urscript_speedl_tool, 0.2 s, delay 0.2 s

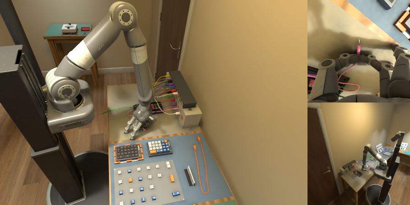R -16 908 741, -6 100 -5, -75 -7 -66, 0, tips 0 -11 159, 30 101 173, 0 8 161, -30 101 173. Base. Camera 1716, 4 68 73, 100 -7 0

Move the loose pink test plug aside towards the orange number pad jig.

speedl(in_tool([0.000, 0.000, 0.000, 0.00, 0.00, 0.00]), a=5)
rq_move(236)
set_thumb([0.000, -0.048, 0.019])
set_index([0.000, 0.071, -0.053])
set_middle([0.000, 0.071, 0.028])
set_ring([0.000, 0.052, -0.041])
set_base([0.000, 0.000, 0.00])
